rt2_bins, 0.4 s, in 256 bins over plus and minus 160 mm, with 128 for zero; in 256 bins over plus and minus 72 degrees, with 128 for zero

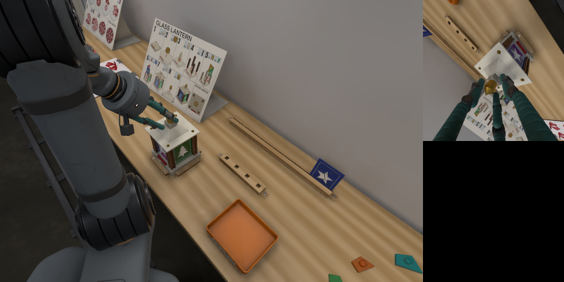R 549 106 996, 47 -33 -82, -68 47 -57, 44. Base. Camera 81 -139 1490, 64 14 -76, 24 -97 2

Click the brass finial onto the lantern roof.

0 113 138 193 128 128 128 96 128 128 128
